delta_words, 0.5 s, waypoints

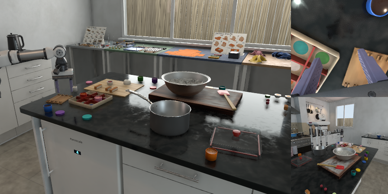R -466 463 1324, 1 100 1, -98 1 -19, 62. Base. Camera 557, 0 36 93, 100 0 0

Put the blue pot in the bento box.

R left 81 down 6 near 97 cw 2
